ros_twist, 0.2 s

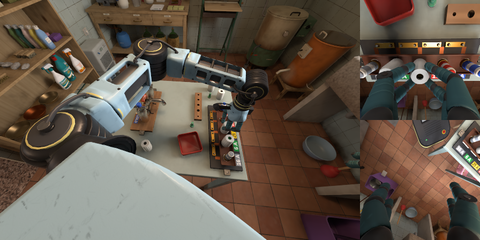R 388 -322 254, 0 0 -100, 38 93 0, 112, tips 19 -66 131, 19 66 131, -19 66 131, -19 -66 131. L 453 21 88, -1 0 -100, 88 48 0, 17, tips 19 16 130, 19 -17 131, -19 -17 130, -19 17 131. Base. Head 35 57. Camera 111 38 544, 44 31 -84, 57 -82 0

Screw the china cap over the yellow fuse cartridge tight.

right_twist: {linear: {x: 0.000, y: 0.000, z: 0.000}, angular: {x: 0.00, y: 0.00, z: 0.00}}
right_gripper: {position: 0.112}
right_thumb: {thumb_x: 0.000, thumb_y: 0.000, thumb_z: 0.000}
right_index: {index_x: 0.000, index_y: 0.000, index_z: 0.000}
right_middle: {middle_x: 0.000, middle_y: 0.000, middle_z: 0.000}
right_ring: {ring_x: 0.000, ring_y: 0.000, ring_z: 0.000}
left_twist: {linear: {x: 0.000, y: 0.000, z: 0.000}, angular: {x: 0.00, y: 0.01, z: -2.08}}
left_gripper: {position: 0.002}
left_thumb: {thumb_x: -0.004, thumb_y: -0.007, thumb_z: -0.006}
left_index: {index_x: 0.000, index_y: 0.016, index_z: -0.012}
left_middle: {middle_x: 0.000, middle_y: 0.010, middle_z: -0.005}
left_ring: {ring_x: 0.000, ring_y: -0.016, ring_z: -0.009}
cmd_vel: {linear: {x: 0.000, y: 0.000}, angular: {z: 0.00}}
head: {pan: 0.00, tilt: 0.00}
